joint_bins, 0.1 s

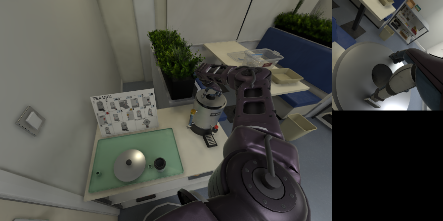R joints 89 69 -114 59 69 -78 112, 414 -610 309, 2 5 -100, -41 -91 -5, 81, tips 16 1 106, 19 101 99, 3 101 104, -8 26 76, -15 28 69. Torso joints 850. Base. Head -37 48. Camera 114 -53 809, 54 -41 -74, -60 -80 0

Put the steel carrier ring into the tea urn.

128 130 127 132 123 130 134 255 128 128 128 128 128 128 128 128 128 128 128 128 128 128 128 128 128 128 128 128 128
